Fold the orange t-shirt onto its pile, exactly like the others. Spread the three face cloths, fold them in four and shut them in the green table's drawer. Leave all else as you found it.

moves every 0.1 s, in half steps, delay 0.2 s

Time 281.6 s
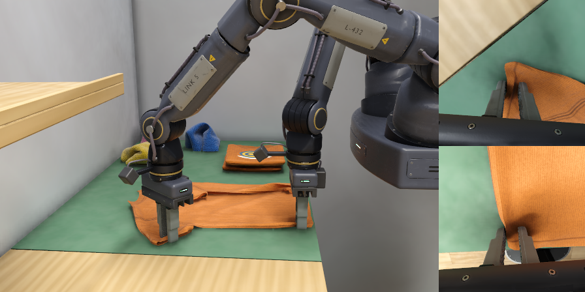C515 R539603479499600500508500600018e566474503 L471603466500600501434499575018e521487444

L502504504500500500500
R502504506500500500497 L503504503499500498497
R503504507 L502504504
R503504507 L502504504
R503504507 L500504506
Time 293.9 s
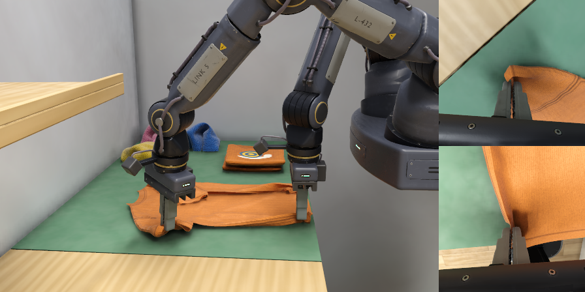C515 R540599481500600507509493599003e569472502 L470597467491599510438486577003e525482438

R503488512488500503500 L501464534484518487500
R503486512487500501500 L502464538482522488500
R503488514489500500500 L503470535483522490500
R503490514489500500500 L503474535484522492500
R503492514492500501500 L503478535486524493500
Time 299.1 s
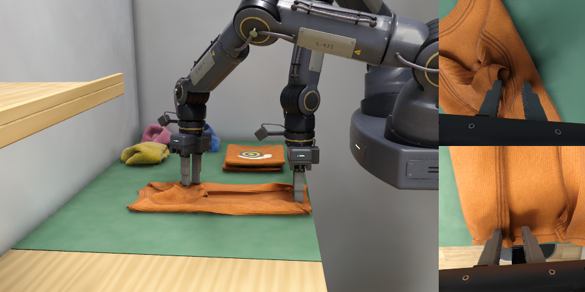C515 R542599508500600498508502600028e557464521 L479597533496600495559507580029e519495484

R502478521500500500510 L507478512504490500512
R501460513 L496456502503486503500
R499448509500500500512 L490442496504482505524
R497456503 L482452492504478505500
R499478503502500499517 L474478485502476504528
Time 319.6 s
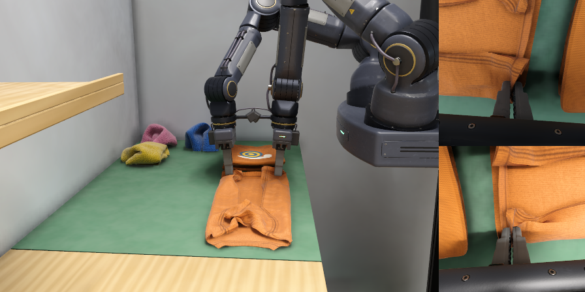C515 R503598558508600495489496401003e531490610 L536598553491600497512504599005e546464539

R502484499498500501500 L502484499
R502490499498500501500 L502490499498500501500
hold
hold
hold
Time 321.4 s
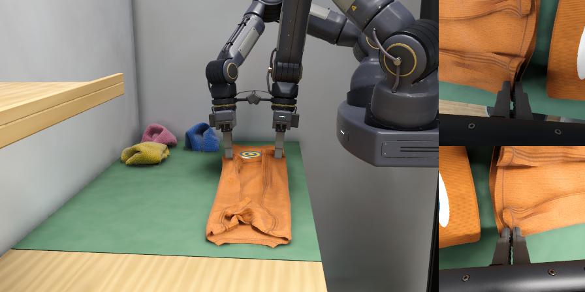C515 R503587561507599487489487401003e536483620 L536587556490599488512513599004e548457533

R504490531494500500500 L505492533494500500500
R505490535494500500500 L506492536494500500500e499512518
R505492539496500500500 L505492539494500502500e499514520
R506494541496500500500 L504494542496500502500
R505494543496500500500 L505494543496502500500
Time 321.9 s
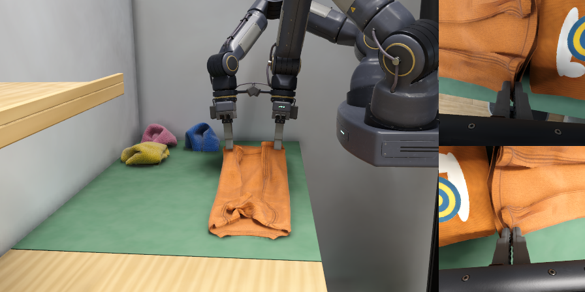C515 R504583568506598481489481402003e541481629 L537583564489598482511519598004e549458536

R505494543496500502500 L505494545
R506496541496500502500 L506496543496500502500
R506496541496500500500 L506498541
R505496543 L506498543496500502500
R503498540498500501500 L505498539
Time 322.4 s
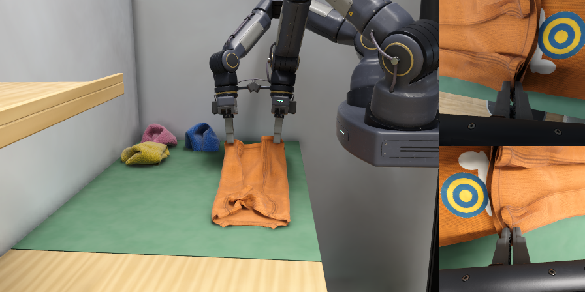C515 R505582580506597477489478403003e546480639 L538582576489597479512523597004e550462542

R504500537498500501500 L505500539498500501500
R504502537498500501500 L504502537498500501500
R505502539498500501500 L505502539498500501500
R505504539498500501500 L505504539
R507504538498500501500 L504506537498500501500
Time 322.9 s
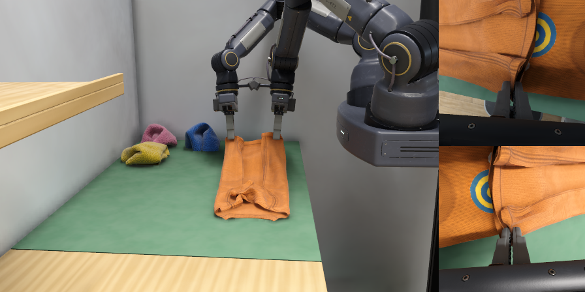C515 R505582591506596474489475404003e551481647 L539582587488596476511526596004e552467550

R504506537 L504508537
R505508543498502501500 L505508539
R509508548 L509508544498500501500
R512510556 L510508546
R507496506498500501500 L507496495 B500500500
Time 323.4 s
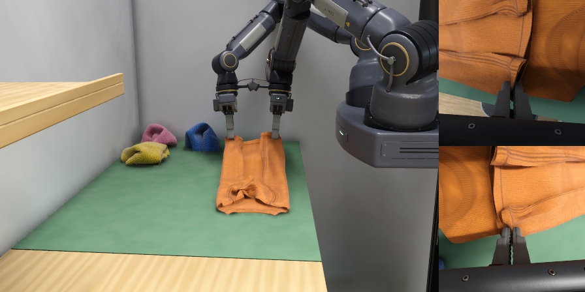C515 R505584599506596473490474404003e555482652 L538584596488596475511526596004e554473556

L504492477501500502500
B500500500
R493496525 B500500501
hold
R514500497498498501500 B500500499
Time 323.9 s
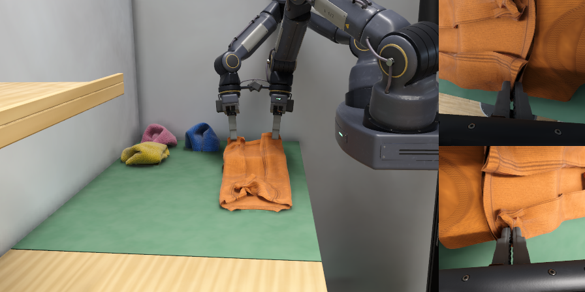C515 R507584596506596471493472404003e557482653 L539585596488596475511526596004e555474557

hold
B500500499
R504498505500500500500 B500500500
hold
hold
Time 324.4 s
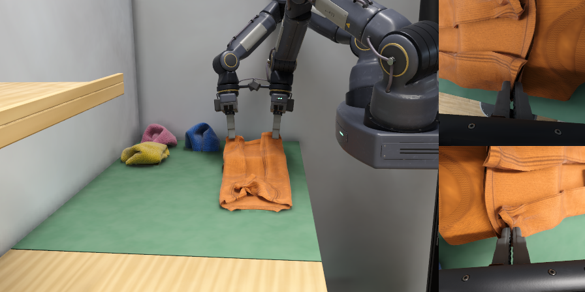C515 R506584598506596472492473404003e556482653 L539584597488596475511527596004e555474557

R502500506e494494490
Re491488482
Re492482480
hold
R498500496
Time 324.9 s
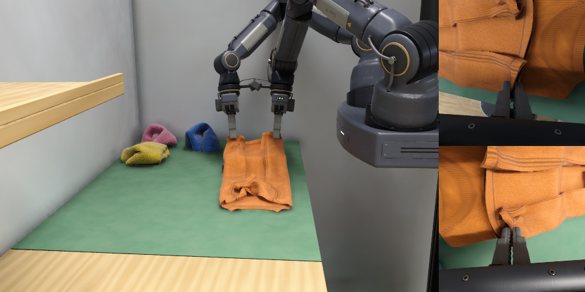C515 R507583598506596472491472404003e555480651 L540584598488596474511527596004e555474557

hold
hold
hold
hold
hold
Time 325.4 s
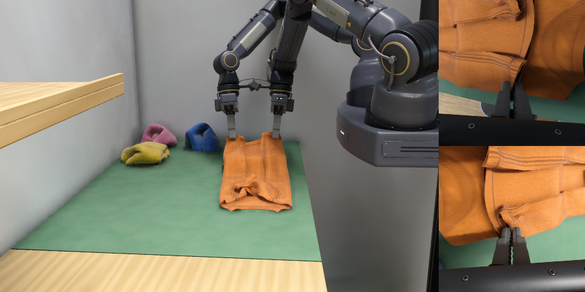C515 R506584598506596472492472404003e554479649 L539584597488596474511527596004e555474557

Re494484481
Re490470465
Re489468461
Re489472461
Re491476461
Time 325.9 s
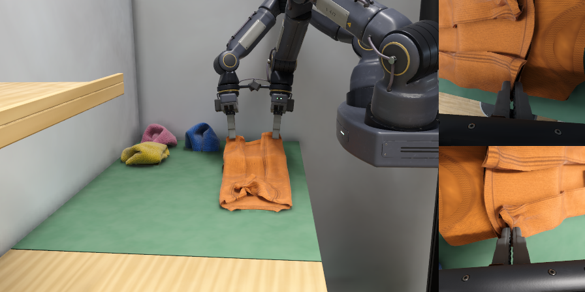C515 R506584598506596472492472404003e553476645 L539584597488596474511527596004e555474556

hold
hold
hold
hold
L501498497
hold
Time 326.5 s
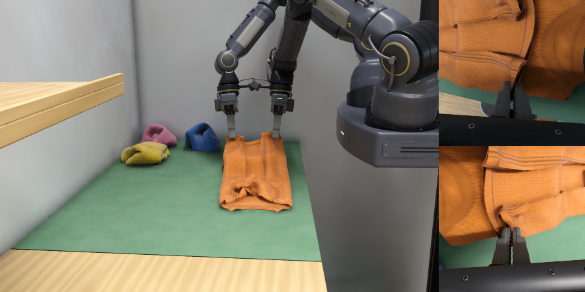C515 R506584598506596472492472404003e551471638 L539584597488596474511527596004e555474556

R502500506506502500500 L502500504506500498500
R503504514514506498500e495494487 L504502509512500497500
R503506518523510497500e490492476 L503502514518500497500
R505506522524510497500e486488465 L505504517523502497500
R503506524526512496500e485486457 L505504517523502497500
R503506524526512496500 L505504517523500497500
R504504520523510497500 L503502514520500496500
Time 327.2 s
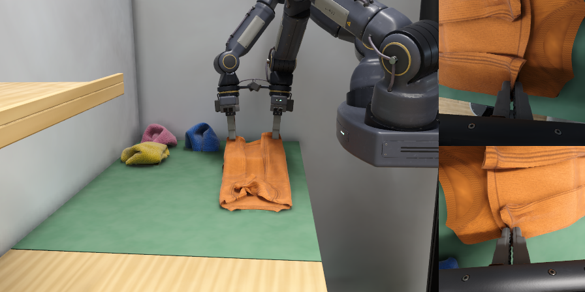C515 R507585602507599485485486402003e550468633 L540585600490598486512515598004e553472554

R502502514516506498500 L504502509514500498500
R501502508510502498500 L502500506508500499500
R502500504
hold
hold
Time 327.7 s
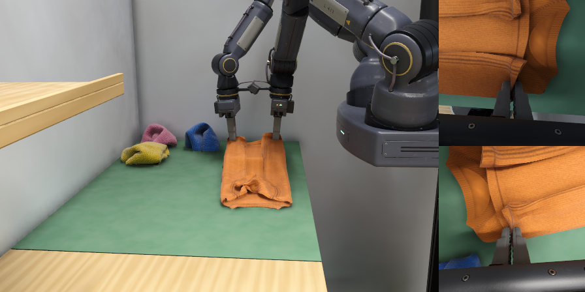C515 R507587607509600501478503402003e547467625 L540586604492600501512500599004e550470551

L502500499
R502502506502502499500 L502504506
R503508514504502500500 L503510512503500501500
R504514520506504500500 L503514518
R505516522508504499500 L505516522504500500500
R505514524507504497500 L505516522504500500500
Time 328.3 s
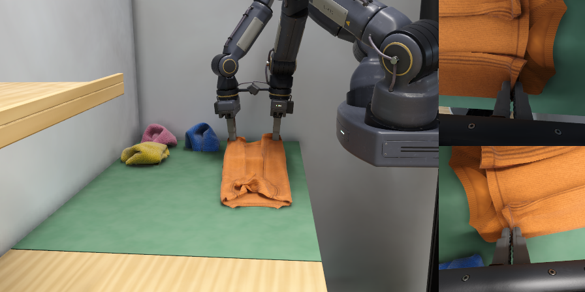C515 R507587609509600503477505403003e547467625 L540587606492600501512500599004e550472551

R505514522506502498500 L505516522
R504512520506502500500 L503512518503500501500
R503508514 L503510514503500501500
R503506507 L502504506
R504506505502500499500
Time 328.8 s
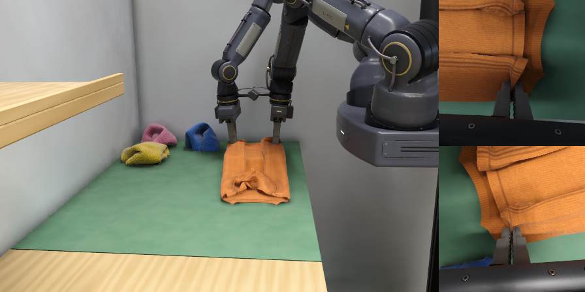C515 R508592615511599508475511404003e545469624 L541592612492600504512497599004e551476556

hold
hold
hold
R504500505 L503496501502500499500
R504494505502498499500 L503490503
R504488505500496500500 L503484503
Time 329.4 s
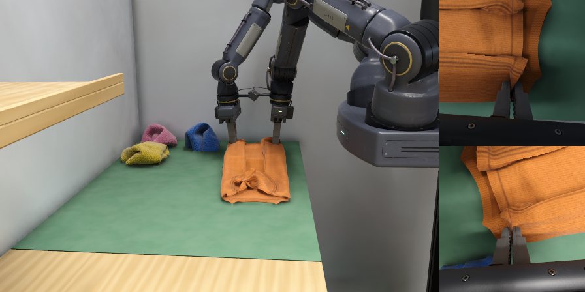C515 R508591615511599509475511404003e545470624 L541592612491600504512497599004e551477556

R503482503500494500500 L503480501
R502480506 L503480503
R503482507 L504484505
R503486512 L504486509
R503488514 L503488512
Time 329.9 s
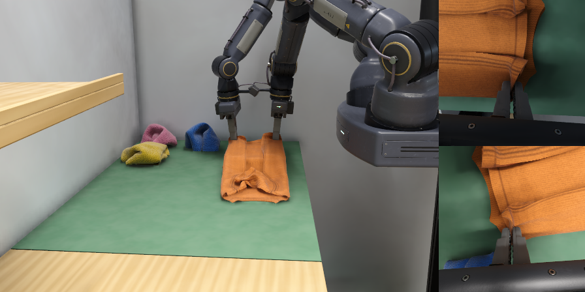C515 R508588617511599509478511403003e547468626 L541588614491600505512496599004e552475555

R502492510 L504492509
R501498502 L503500503
R500508494 L502508495
R501514491 L501514491
R500516489 L500516489
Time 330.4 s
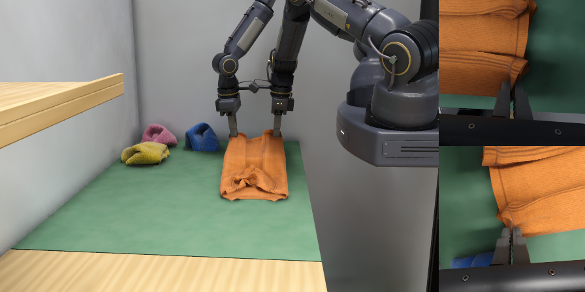C515 R508587620511599509478511403003e548466627 L542587616492600505512496599004e553475556

R500514489 L499516487
R502512488 L499514487
R500508489 L500510489
R501504491
L502500495
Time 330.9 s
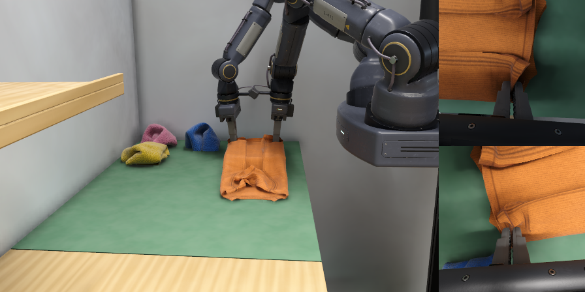C515 R508591617511599509478512403003e546469626 L541591613492600505512496599004e552476556

hold
L501500497
R502498499500500500505 L502500499500500500503
L502498499
R501498502500500500509 L503498501500500500508
R501498502 L502496504
R502498504500500500508 L502496504500500500507
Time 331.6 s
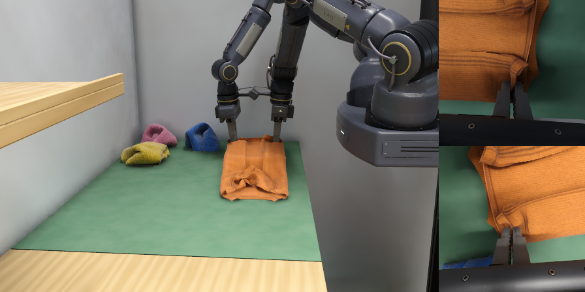C515 R508591617511599509478512403003e545469626 L541591613492600505512496599004e552476556

R502498504 L502498504
R502498506500500500507 L502498506500500500507
R503496507 L503498507
R501496508 L503498507
R502498510503500501500 L502498510
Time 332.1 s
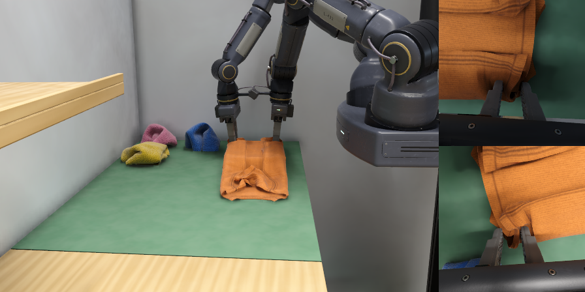C515 R508591619512599509478511403026e546469627 L541591615492600505512496599026e552477557

R503498514 L503496514
R506496519504500498500 L505496517
R505496524504500498503 L505496524
R504496520504500500500 L505498522
R502494516504500500500 L502494516500500500503
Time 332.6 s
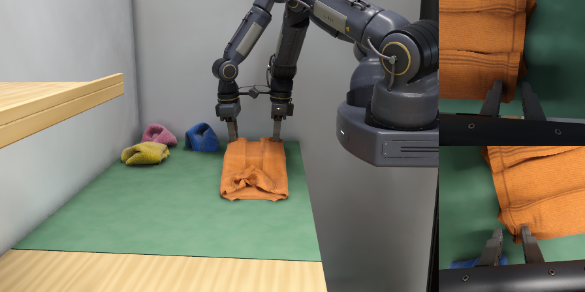C515 R509591622512599510478513403026e546469628 L542591618492600505512496599026e553479558

R502484506 L500482506e493500494
R502472499 L501472497
R501462491 L501462491
R502458488 L502458488500500500503
R501466482 L500466483
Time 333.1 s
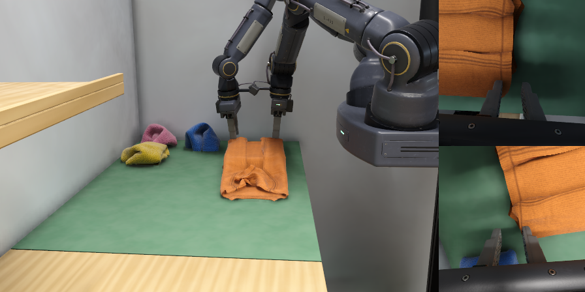C515 R509588626512598513478515404029e548467628 L542588622492600504512497599027e553479559

R499476477 L498478475
R498482462498498501500 L498482462
R497484450496498500503 L497484450
R495484435496498500500 L495486435
R494486422496498502500e490494465 L493486423497500499500
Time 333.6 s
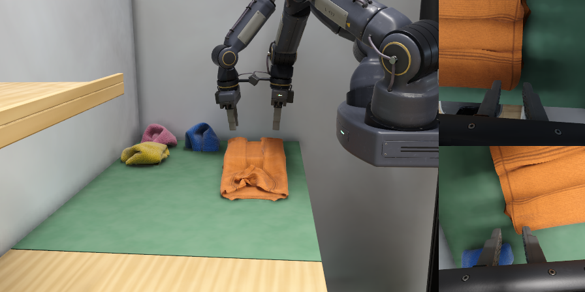C515 R508580621511599512478515403029e551462626 L542580616492600504512497599030e553472553

R495488413496496502500e488496460 L493486414
R495488407494496500500e487500462 L492488406498500501500
R493488402494496500500 L493490402
R493490397494496502500 L491492398496500502500
R494492399494498502500 L492494400
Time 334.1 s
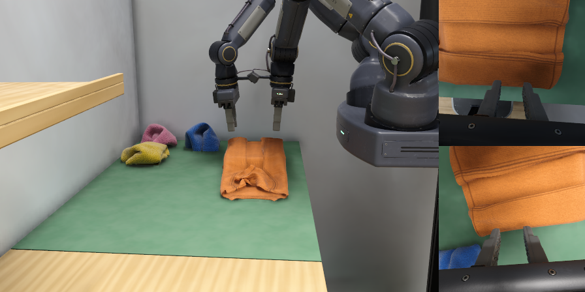C515 R507577600511599508481510402032e549461618 L540577596492600503512498599030e551461541

R493494402494498500500 L493494402e492474438
R492494406494496500500 L493494408
R494496410494496502500 L494496410497500499500
R495500418496498502500 L494500416
R494504422496498502500 L494504422
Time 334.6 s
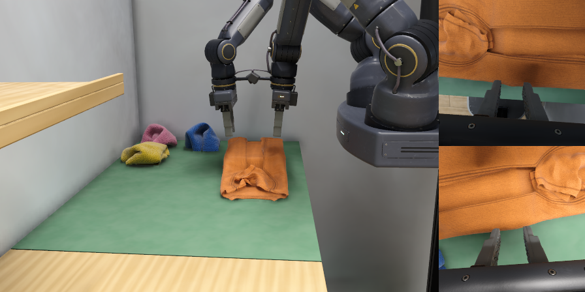C515 R504575574510599503484505401032e545463606 L537575570491600502512499599030e550452525

R494510421 L494510421
R494514421498498501500 L494516421
R495520418498498501500 L492522417
R495524418498498501500 L493524419
R494526422498498501500 L494526422
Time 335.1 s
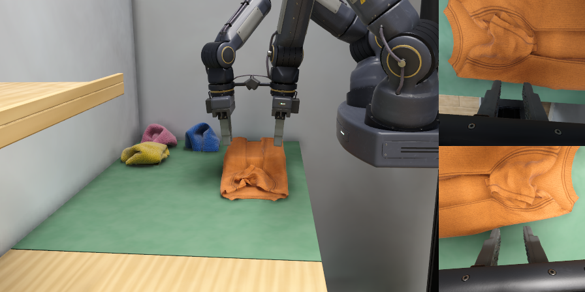C515 R502577552509600501486502401032e540469594 L535577548492600501512500599030e550449514

R495526429496498502500 L495526429
R495524435 L495526435
R496522441e496534452 L496522441
R496516454e497528460 L496516454
R500512468498498501500e498522473 L499512466e489508500
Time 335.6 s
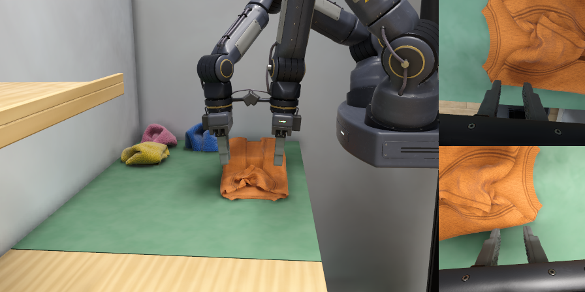C515 R500584532509600499487501401032e537479580 L533584528492600502512499599030e547450510

R500506483 L500508483e492506501
Le497504499
hold
R503498501
L503498501
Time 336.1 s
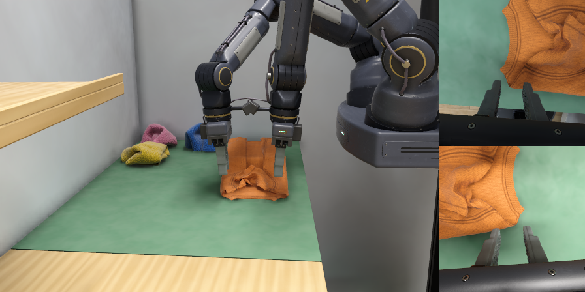C515 R499587524509600499488500401032e536483574 L532587520492600501512500599030e545452510

hold
L503498501
R502498504 L503498503
hold
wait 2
R503512501502502499500 L504512500503500501500
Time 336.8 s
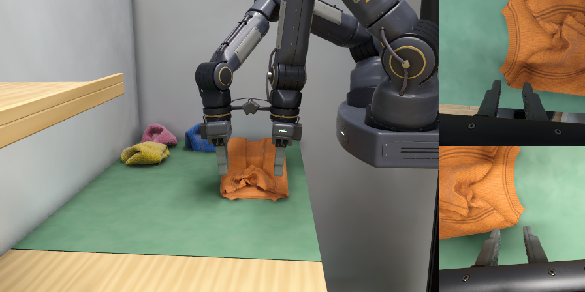C515 R499587525509600499488500401032e537483574 L532587521492600501512500599030e545451510

R502524499506502500500 L506524500504498500500
R502534499508502499500 L508534499506500500500e490534575
R504538498508502499500 L509536496508500499500e489544584
R504540498508504499500 L509538496508500499500e487552579
R502538499508504499500 L510536498509500501500e482552557
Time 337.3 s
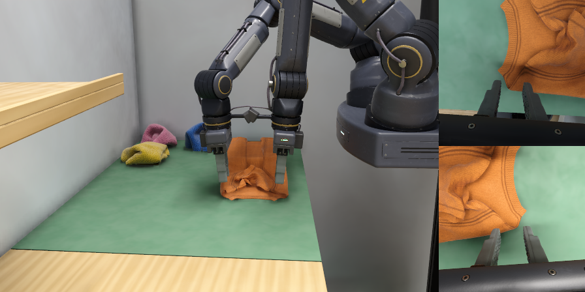C515 R499592524510600503487504401032e536487571 L533593520492600505512496599030e544455520

R502532499506502500500 L507532497507500501500e480546536
R502522499504500500500 L506522498504500500500e484534519
R502510499503500501500 L504512500
hold
hold
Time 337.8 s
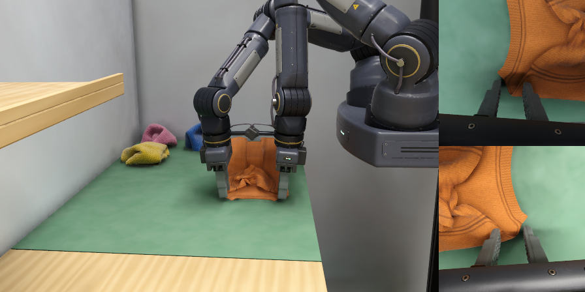C515 R500601524511599509485510402032e535495566 L535601520493599511512490599030e540467535

hold
R503500501
R503504501 L502502499
R503506501
R503506501 L501504502
R503506501 L501504502
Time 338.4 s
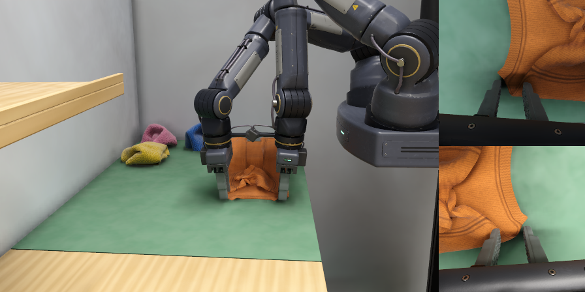C515 R500602524510599509485510402032e536496565 L535602520492599511512490599030e540468535

R503506501 L503504501
R503506501 L503504501
L501504502
R503506503502500499496 L501504502500500500497
hold
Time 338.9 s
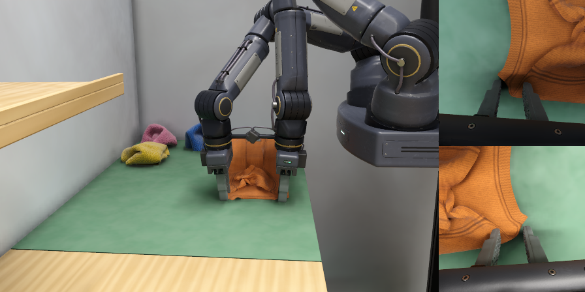C515 R500603524510599509485510402032e535496565 L535603520492599511511490599030e539470536

R502506506500500500492 L502502504502500499494
hold
R503504507502500499488 L502502504501500502496
hold
R504504505500500500496 L502502504498500501496
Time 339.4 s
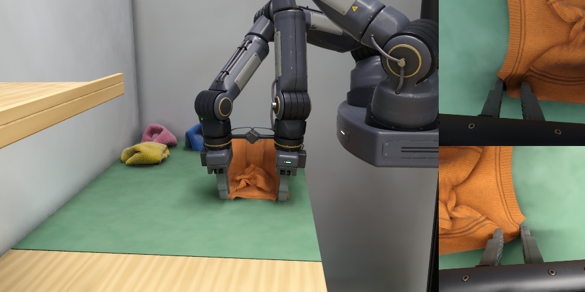C515 R500603524510599509485510402021e535496565 L535603520493599512511489599020e539469535

hold
R503506503500500500495 L502504504500500500496
R504506505
R503506503500500500497 L503502503500500500496
R504504505
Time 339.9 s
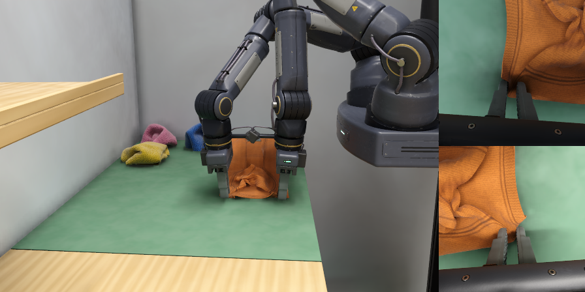C515 R500603525510599509485511402013e535496565 L535603521492599512511489599013e539469536

R503504503499500498497 L502504504498500501497
R504506505
R503506503500500500495 L503504503
R504506505 L502502504
hold
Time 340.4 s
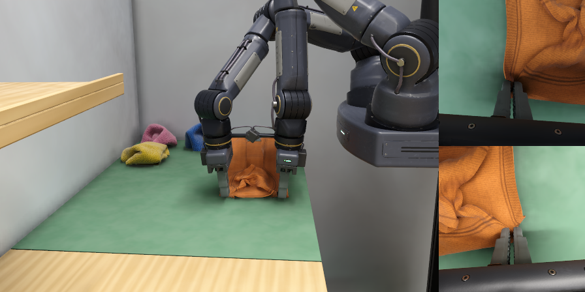C515 R500602526510599509485511402000e535496566 L535602522492599511511490599004e540469537

R503504503
L503504503
R503506503
hold
hold
R503496503502500499500
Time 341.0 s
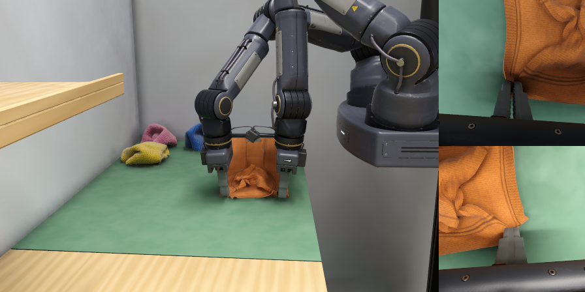C515 R500602526510599509485511402000e535495566 L535602522492599511511490599004e540469537

R503486501504500498510
R502482499504500498509
R503484497504500500524
R503490497504500500500
R500492496504500500533
R501496497504500498500
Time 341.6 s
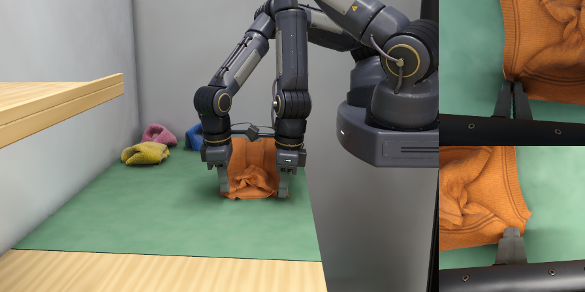C515 R500600526511599512485514402003e536494565 L535602522492599511511490599004e540469537

R501498497504500498500
hold
hold
R503498501
hold
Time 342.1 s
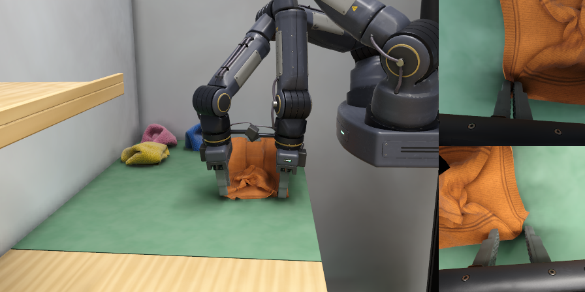C515 R500599525512598515485517403036e537496563 L535602522492599511511490599004e540469537

hold
R503504501498500501500
R503510501496500502503
R503512501496500502500
R503510501496500502500
R503506501
hold
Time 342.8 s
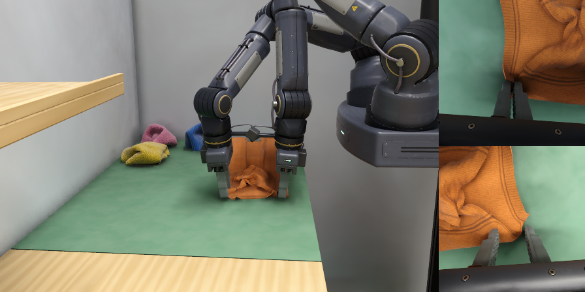C515 R500601525511598514485515402036e536496563 L535602522492599511511490599004e540469537

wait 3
R501500502
R503504501
R503508503
R503508503
R503510503
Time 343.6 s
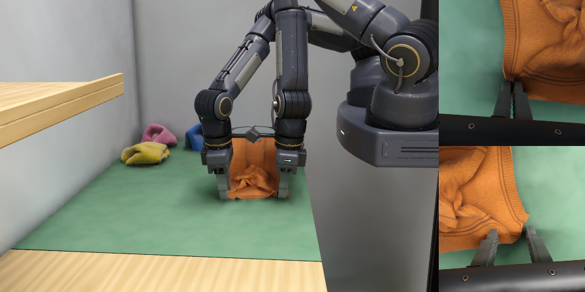C515 R500602525511599513485514402039e536496564 L535602522492599511511490599004e540469537

R503508503
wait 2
R503506503502500499496
hold
R502506506
hold
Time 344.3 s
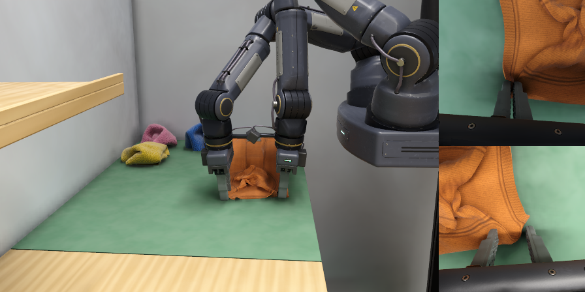C515 R500602525510599512485513402039e536496564 L535602522492599511511490599004e540469537

hold
hold
hold
hold
hold
hold
R502506506
hold
hold
hold
R502508506
hold
R502506506
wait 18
R502508506
hold
R502506506
hold
hold
hold
hold
hold
hold
hold
hold
hold
hold
R502508506
hold
R502506506502500499495
hold
R503506507
hold
hold
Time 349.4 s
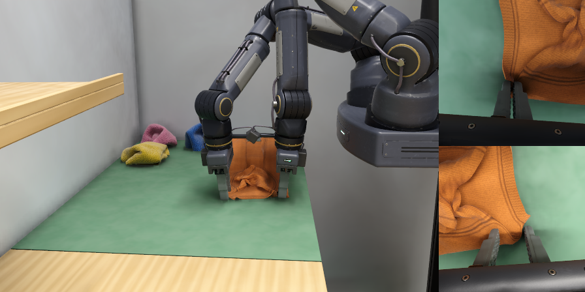C515 R500602525510599511485513402035e536496564 L535602522492599511511490599004e540469537

hold
R502506506502500499496
hold
R502506506503502501497
hold
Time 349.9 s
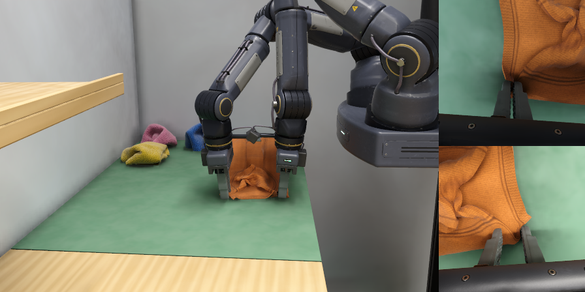C515 R500602525511599512485513402027e536496565 L535602522492599511511490599004e540469537

R502506506502500499497
R503506507
hold
hold
R503506507502500499496
hold
